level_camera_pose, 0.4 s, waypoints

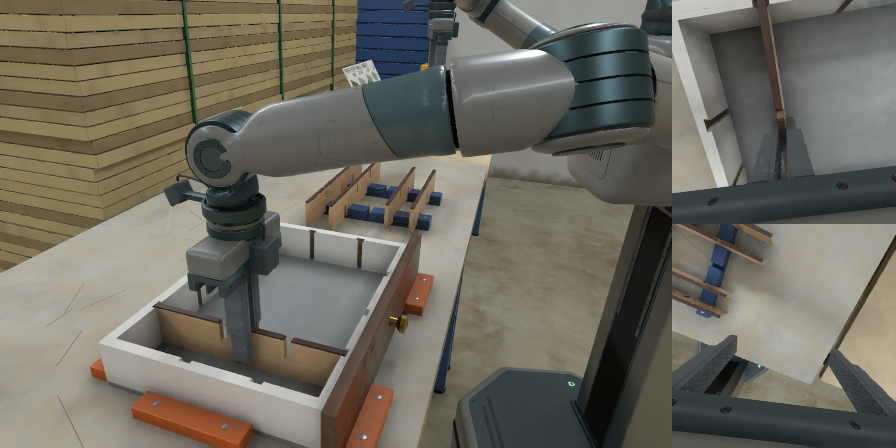R 262 183 1278, 0 100 0, 9 0 100, 128. L -108 392 477, 0 100 0, 35 0 94, 8. Base. Camera 426, 1 42 91, 100 -1 0
R565546569500600500509500600128 L473598369500600500535500594008 B500500500

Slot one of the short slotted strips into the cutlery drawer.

R565546570 L473598369501600500534500594030
